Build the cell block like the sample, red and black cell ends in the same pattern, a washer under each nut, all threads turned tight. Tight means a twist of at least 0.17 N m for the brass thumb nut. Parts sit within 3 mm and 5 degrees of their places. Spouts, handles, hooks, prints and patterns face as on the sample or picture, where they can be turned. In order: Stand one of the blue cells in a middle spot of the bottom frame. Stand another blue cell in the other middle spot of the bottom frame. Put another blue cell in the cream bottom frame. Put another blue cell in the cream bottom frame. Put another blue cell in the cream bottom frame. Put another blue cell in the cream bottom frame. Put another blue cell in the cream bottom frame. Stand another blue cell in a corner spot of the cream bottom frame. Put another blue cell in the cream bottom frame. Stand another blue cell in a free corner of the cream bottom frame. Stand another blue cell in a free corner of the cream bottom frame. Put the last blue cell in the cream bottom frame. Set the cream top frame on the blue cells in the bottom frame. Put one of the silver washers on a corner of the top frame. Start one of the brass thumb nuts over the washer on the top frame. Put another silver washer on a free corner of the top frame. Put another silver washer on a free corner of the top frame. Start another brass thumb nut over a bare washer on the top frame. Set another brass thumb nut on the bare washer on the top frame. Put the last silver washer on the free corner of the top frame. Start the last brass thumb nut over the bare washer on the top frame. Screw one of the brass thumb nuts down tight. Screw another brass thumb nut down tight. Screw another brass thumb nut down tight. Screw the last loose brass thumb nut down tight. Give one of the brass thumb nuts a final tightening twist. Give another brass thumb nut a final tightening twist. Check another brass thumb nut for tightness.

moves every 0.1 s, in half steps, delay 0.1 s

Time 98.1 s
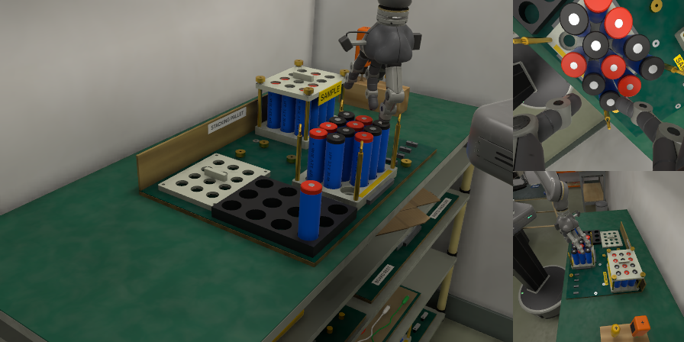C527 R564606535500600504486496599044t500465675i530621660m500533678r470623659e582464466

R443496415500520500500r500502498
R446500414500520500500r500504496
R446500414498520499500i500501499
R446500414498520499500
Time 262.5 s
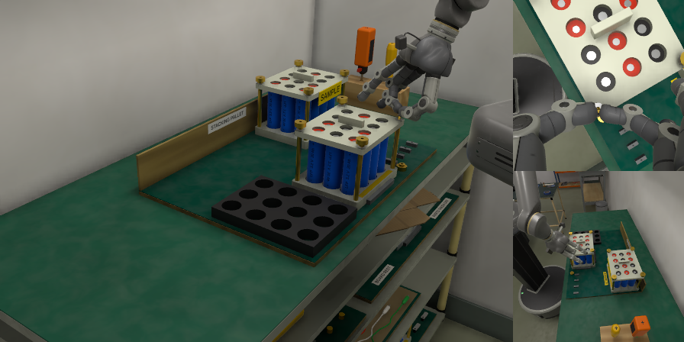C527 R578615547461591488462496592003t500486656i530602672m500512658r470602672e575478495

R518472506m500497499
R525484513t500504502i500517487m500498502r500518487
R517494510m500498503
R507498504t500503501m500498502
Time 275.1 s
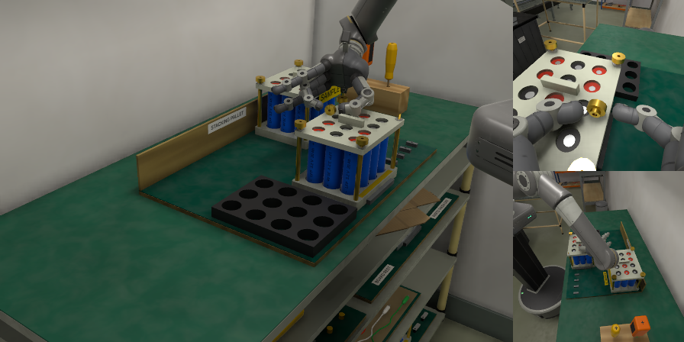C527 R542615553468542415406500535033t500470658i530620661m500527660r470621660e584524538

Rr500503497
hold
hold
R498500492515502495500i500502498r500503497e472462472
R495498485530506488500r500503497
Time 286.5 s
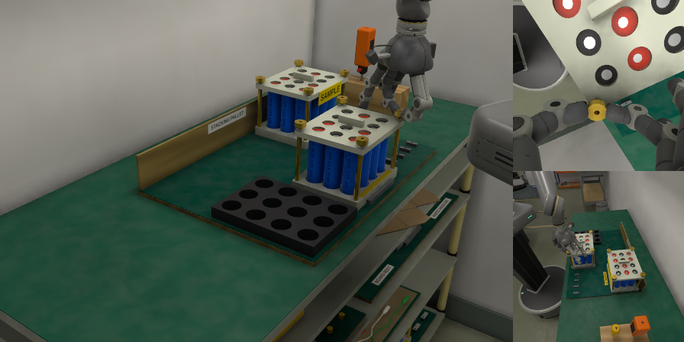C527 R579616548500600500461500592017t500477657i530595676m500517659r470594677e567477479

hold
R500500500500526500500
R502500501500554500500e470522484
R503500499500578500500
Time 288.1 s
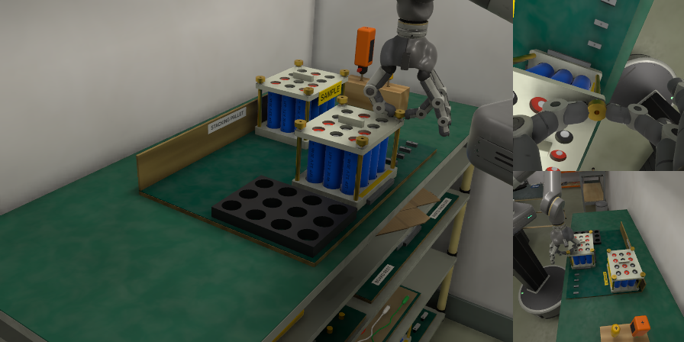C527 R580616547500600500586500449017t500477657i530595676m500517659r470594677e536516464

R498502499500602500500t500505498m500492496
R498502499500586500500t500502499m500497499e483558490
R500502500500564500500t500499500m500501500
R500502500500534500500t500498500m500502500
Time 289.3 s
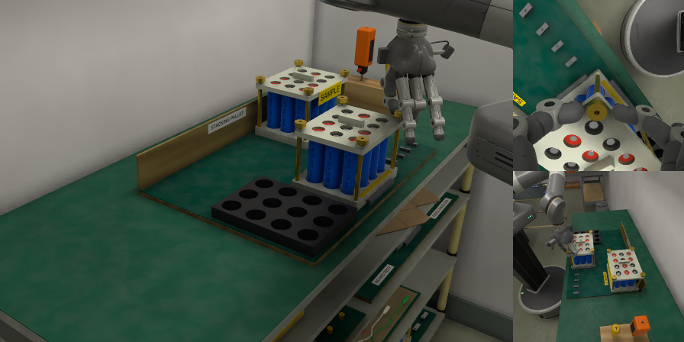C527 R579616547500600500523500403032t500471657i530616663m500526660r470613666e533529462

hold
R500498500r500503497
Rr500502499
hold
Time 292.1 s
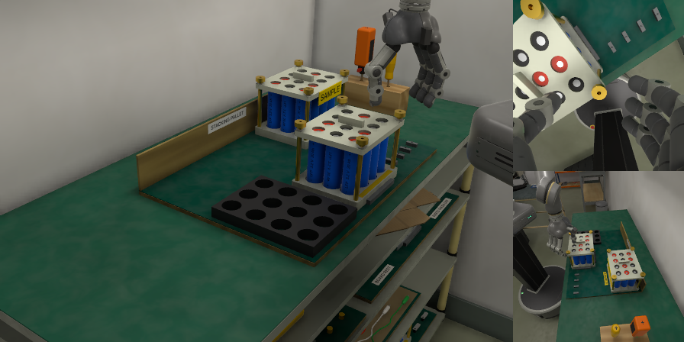C527 R579603547500600500594500535080t500441676i530544678m500544678r470544678e551489464

R502504501500414500500t500510500i500488500m500488500r500488500e539458516
R500504500500414500500t500512500i500488500m500488500r500488500
R500504500500416500500t500512500i500495500m500495500r500495500
R500506500500416500500t500512500i500495500m500495500r500495500
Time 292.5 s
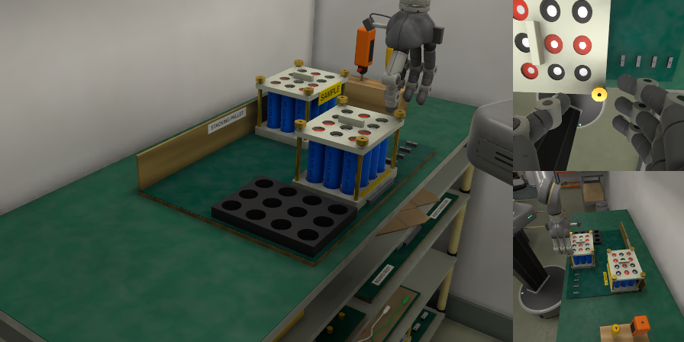C527 R579604548500600500545500589051t500455676i530529678m500529678r470529678e564477469

R500506500500414500500t500512500i500497500m500497500r500497500
R500506500500416500500t500512500e540474519
R500506500500416500500t500501500i500499500m500499500r500499500
R500506500500414500500t500503499i500497499m500497499r500497499
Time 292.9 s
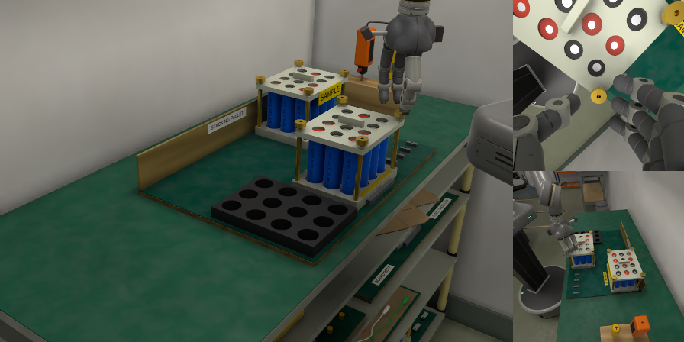C527 R579606547500600500482500598037t500466676i530526678m500527678r470526678e573471474

R502506501500416500500t500503500i500499500m500499500r500499500
R500506500500416500500t500505500e531486518
R500508500500414500500i500501500
R500510500500416500500t500501500
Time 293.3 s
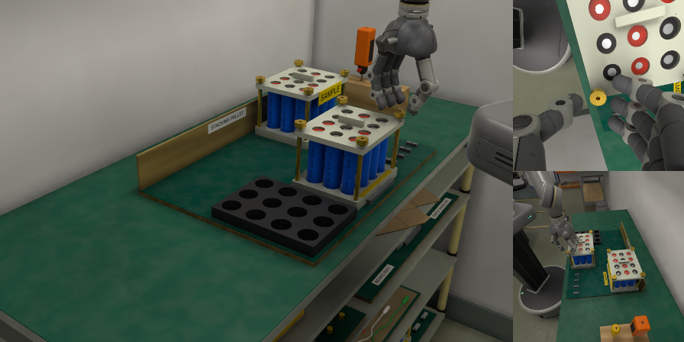C527 R579608548500600500425500566033t500469676i530526678m500526678r470526678e581468479

R500512500500420500500t500504499i500498499m500498499r500498499
R500512500500428500500t500502500i500501500m500501500r500501500
R500512500500446500500t500503500i500499500m500499500r500499500e510500515
R500512500500466500500t500505499i500497500m500497500r500498500e503502511
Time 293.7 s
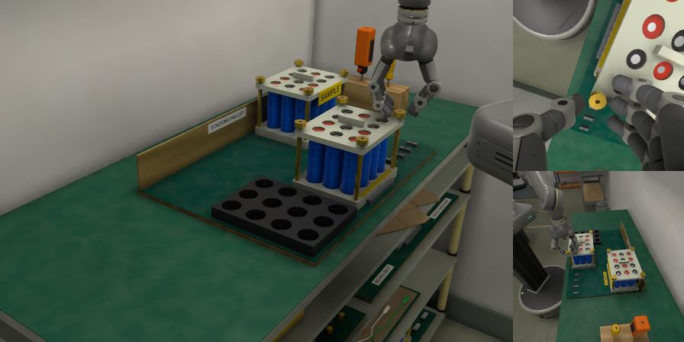C527 R579610548500600500402500519031t500471675i530525678m500525678r470525678e585466483

R500508500500484500500t500500501i500501500m500501500r500501500e500502507
Rm500501500e501500503
Rt500498501
R500500500
Rt500505499i500497500m500496500r500497500
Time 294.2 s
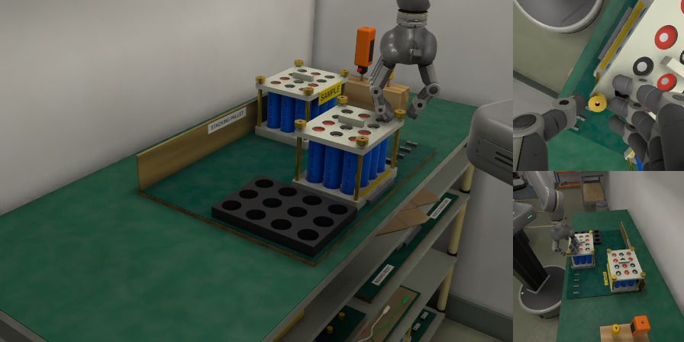C527 R579611548500600500401500512030t500472676i530526678m500526678r470526678e586467484

Rt500506499i500496500r500496500
Rt500505500m500495500
Rt500499500i500496500m500495500r500496500
Rt500499500i500496500r500496500
Rt500501500i500501500m500501500r500501500
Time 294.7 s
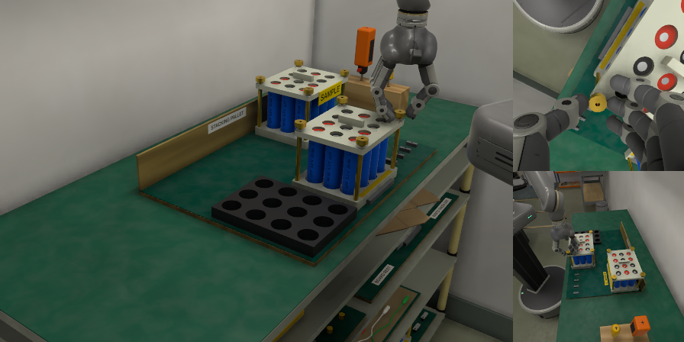C527 R579611548500600500401500512023t500474676i530520678m500520678r470520678e586467484

Rt500507498i500499500m500499499r500499500
Rt500513496i500498499m500496498r500498499
Rt500515495i500495498m500493498r500495498
Rt500513495
Rt500512496i500496499m500492498r500496499
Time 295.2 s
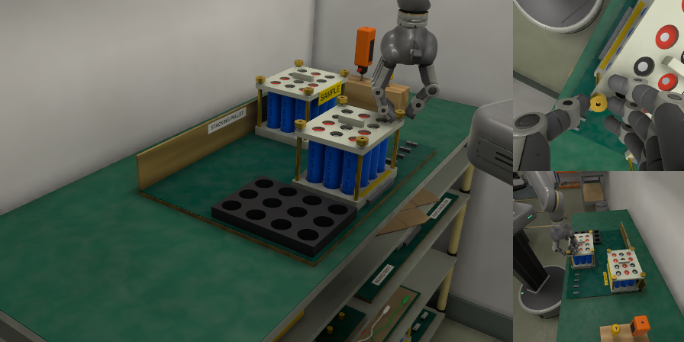C527 R579611548500600500401500512020t500478675i530518676m500521678r470518676e586467484

hold
R497500501502506501500m500491497
R497500501502528501500
R496500502500554500500
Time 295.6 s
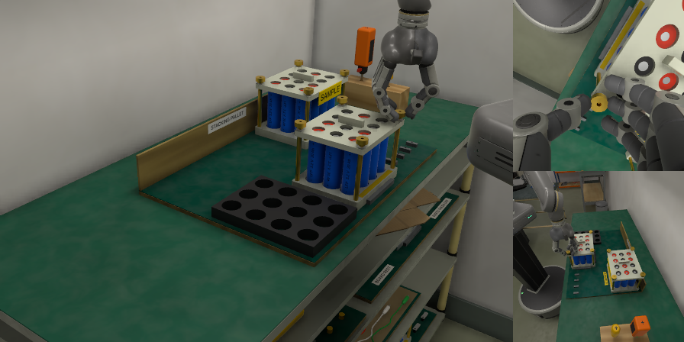C527 R580611548500600501401500517019t500479675i530515676m500521678r470515676e585467484

R496500502500580500500i500499500m500490497r500499500e464514486
R496500502500600500500
R496500502500610500500e451522478
R498500503500612500500
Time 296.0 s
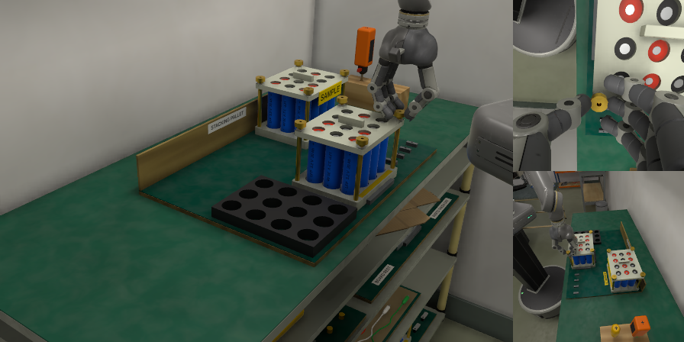C527 R579612548500600500431500573019t500479675i530515676m500521678r470515676e577470480

R498500503500610500500e445530474
R500500504500610500500i500501500r500501500
R500500504500612500500
R501500503500612500500t500510496e441544474
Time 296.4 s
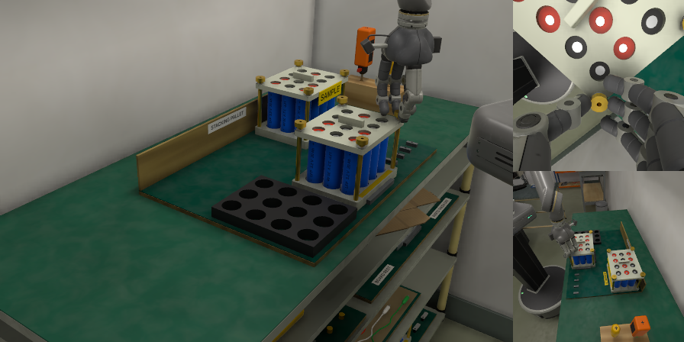C527 R579612548500600500507500600019t500479675i530515676m500521678r470515676e565477475

R502500504501610498500
R502500504501610498500t500511496
R502500504500612500500i500499500r500499500e444558476
R503500502500612500500t500512496
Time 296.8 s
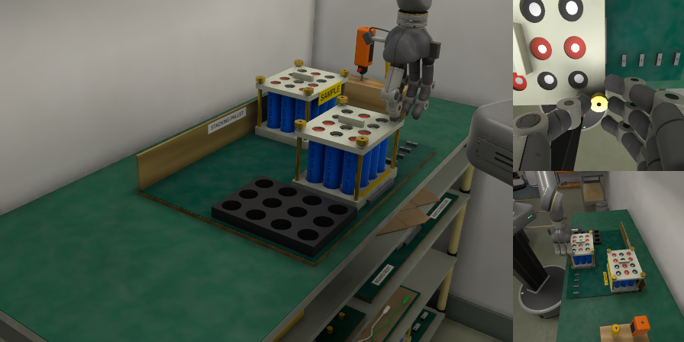C527 R579612548500600500579500561019t500478675i530515676m500521678r470515676e553489470

R503500502500610500500
R504500500500610500500
R504500500500612500500t500511496
R503500499500612500500t500510496i500501500r500501500e456574483
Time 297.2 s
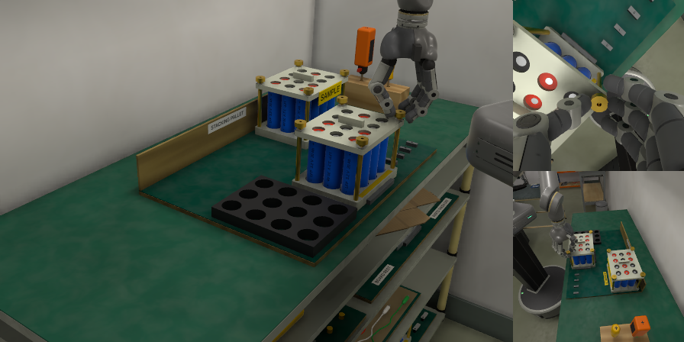C527 R579611548500600500598500482019t500479675i530515676m500521678r470514676e543502466

R504500498500610500500m500491497
R504500498500610500500t500509497
R504500498500612500500
R502500497498608499500t500507498m500493498
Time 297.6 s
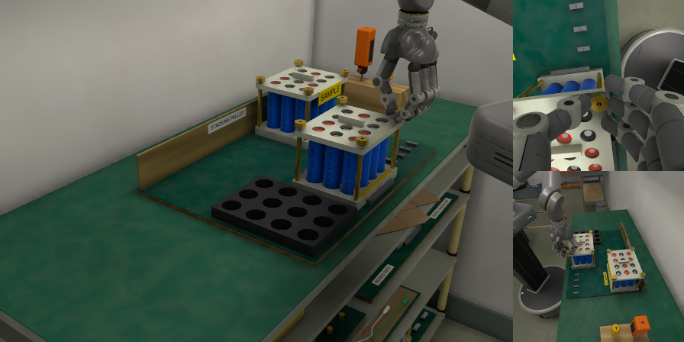C527 R579612548500600500553500415019t500478675i530515676m500521678r470515676e536518463

R501500498498590499500t500503499m500498499
R501500498500568500500t500499500m500501500
R499500497500538500500t500498500i500502500m500502500r500502500
Rt500497500i500504500m500503500r500504500
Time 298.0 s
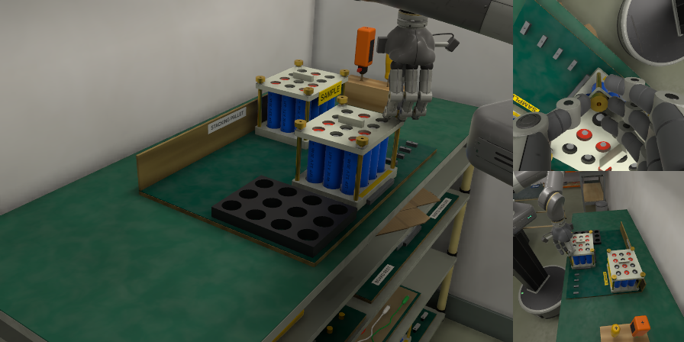C527 R579611548500600500495500400022t500477676i530515676m500522678r470515676e533527462

Rt500497499i500505500m500504500r500505500
R503500499t500497499
hold
Ri500502501r500503501
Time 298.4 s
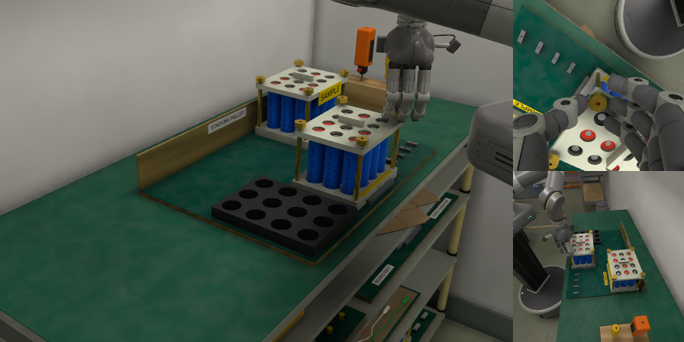C527 R579611547500600500493500400029t500474675i530520676m500525678r470520676e533527462

R500500500500486500500t500499500i500504501r500504501
R500500500500460500500t500499501i500504502r500504502
R501500498500432500500i500504501r500504501e513458505
R502498501500406500500i500503501
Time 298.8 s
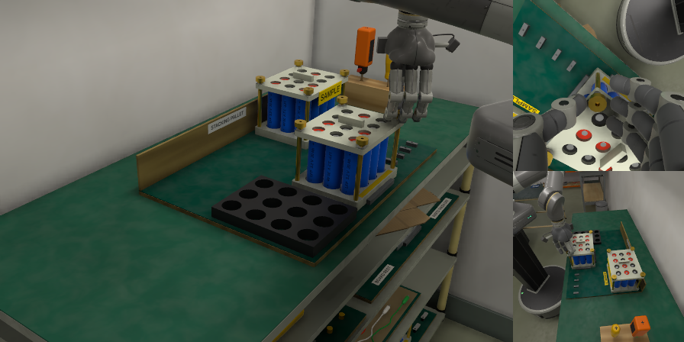C527 R579612547500600500514500401030t500472675i530524677m500526678r470524677e534522462

R502498501500392500500
R502500501500388500500e529432510
R500500500500384500500
R499498502500384500500
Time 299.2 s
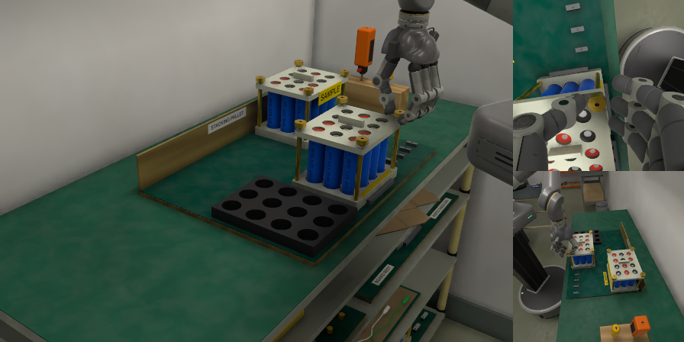C527 R580612547500600499582500443031t500472676i530526678m500526678r470526678e541506465

R502498501500384500500e540432515
R502500501500384500500
R500500500500384500500
R499498502502386501500e550438521
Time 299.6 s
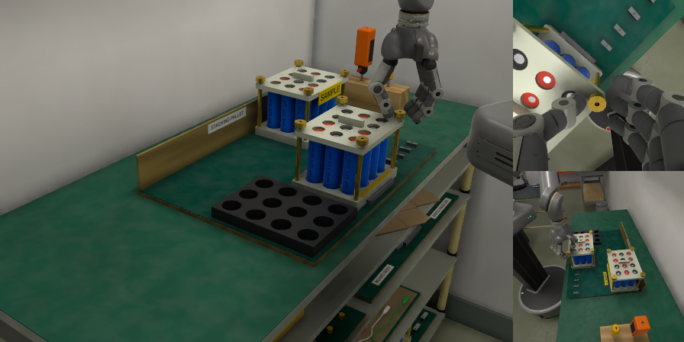C527 R580612548500600499596500528031t500472676i530526678m500526678r470526678e551491469

R499498502500386500500
R500500500500384500500
R499500502500384500500
R500498500500386500500e554458523
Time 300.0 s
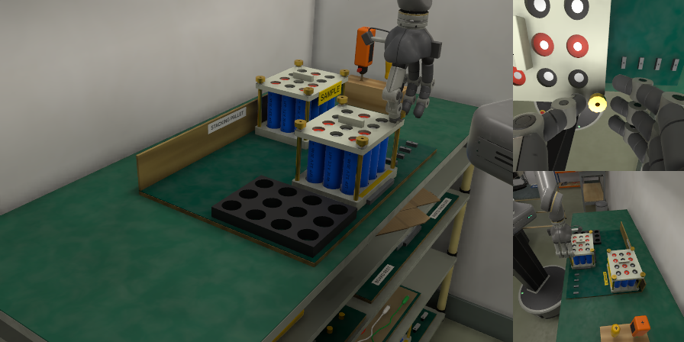C527 R579612548500600500539500592031t500472676i530526678m500526678r470526678e564478475

R498498499500384500500
R498500499500384500500
R500500500500386500500e554472523
R500500500500386500500
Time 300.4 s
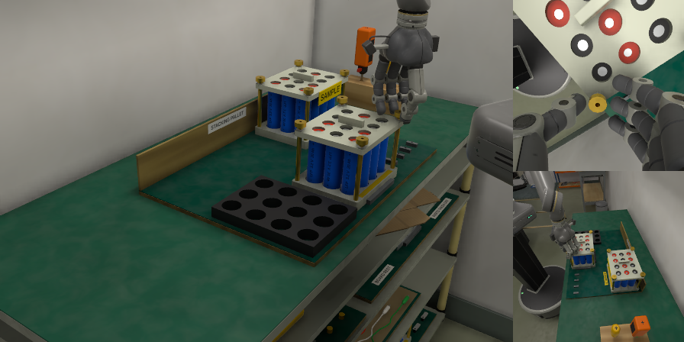C527 R579612548500600500454500589031t500472676i530526678m500526678r470526678e576471480

R498500499500384500500
R500498500500384500500e543480521
R501498498500384500500
R499500497500386500500
